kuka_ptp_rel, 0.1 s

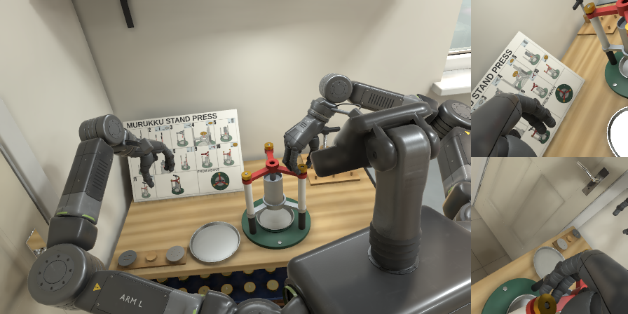R joints 107 41 -73 101 119 -78 -29, 435 -78 249, 0 0 -100, -5 100 0, 20, tips 14 30 124, 23 66 125, 6 64 124, -10 40 63, -21 39 58. L joints 113 55 -80 79 109 -79 -22, 567 287 271, 0 0 -100, -65 76 0, 59, tips 15 -10 124, 24 -84 125, 7 -84 125, -10 -41 66, -21 -39 60. Torso joints 200. Base. Camera -173 287 794, 78 -23 -58, -36 -93 -11

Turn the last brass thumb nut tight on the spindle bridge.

R: PTP_REL {A1 2.75, A2 1.22, A3 -2.26, A4 4.02, A5 -5.92, A6 2.18, A7 13.89}
R: GRIP(4.6)
R: SET_index({index_x -0.1, index_y -1.8, index_z -0.6})
R: SET_ring({ring_x 0.0, ring_y 0.0, ring_z -1.2})
R: SET_little({little_x 0.0, little_y 1.1, little_z -1.8})
L: PTP_REL {A1 -0.01, A2 -0.07, A3 -0.01, A4 -0.08, A5 -0.01, A6 0.00, A7 -0.02}
L: GRIP(59.3)
